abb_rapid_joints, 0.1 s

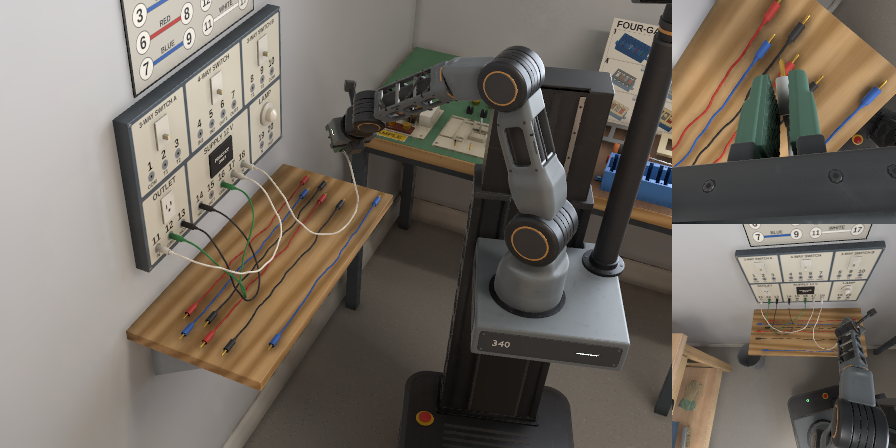R joints 116 15 112 -47 24 -108, -214 -438 188, -51 -38 -77, -53 84 -7, 11. Torso joints 466. Base. Camera 1388 -236 1213, -78 -10 -62, -15 99 3
MoveAbsJ [115.9,14.8,111.8,-46.6,23.8,-108.3], vmax, fine, tool0;
g_MoveTo 11.0;
Set_torso [465.8];
Set_base [0.0,0.0,0.0];

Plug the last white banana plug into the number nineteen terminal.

MoveAbsJ [116.1,15.2,111.6,-45.3,17.3,-115.8], vmax, fine, tool0;
g_MoveTo 0.0;
